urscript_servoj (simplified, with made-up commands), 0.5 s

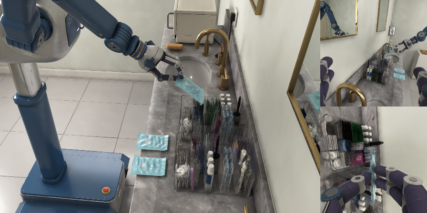R joints 163 27 125 8 14 -32, 612 -267 295, 77 14 -62, 63 -2 78, 3, tips 0 -11 146, 12 9 146, -12 9 146. L joints 139 45 67 52 -87 -23, 627 342 423, 33 -94 -6, -94 -33 3, 126, tips 0 75 145, 12 -74 147, -12 -74 147. Torso joints 819. Camera 634 -1136 845, -7 78 -62, 100 9 0
right: servoj([2.8382, 0.4738, 2.1878, 0.1377, 0.2403, -0.5601])
right: rq_move(249)
right: set_thumb([0.000, -0.011, 0.146])
right: set_index([0.012, 0.009, 0.146])
right: set_middle([-0.012, 0.009, 0.146])
left: servoj([2.4192, 0.7878, 1.1637, 0.9096, -1.5234, -0.3942])
left: rq_move(0)
left: set_thumb([0.000, 0.075, 0.145])
left: set_index([0.012, -0.074, 0.147])
left: set_middle([-0.012, -0.074, 0.147])
set_torso([0.819])

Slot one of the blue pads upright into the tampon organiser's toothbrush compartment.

right: servoj([2.7546, 0.4658, 2.0288, 0.1918, 0.1058, -0.5994])
right: rq_move(255)
right: set_thumb([0.000, -0.002, 0.142])
right: set_index([0.012, 0.003, 0.144])
right: set_middle([-0.012, 0.000, 0.143])
left: servoj([2.4174, 0.7868, 1.1629, 0.9113, -1.5237, -0.3945])
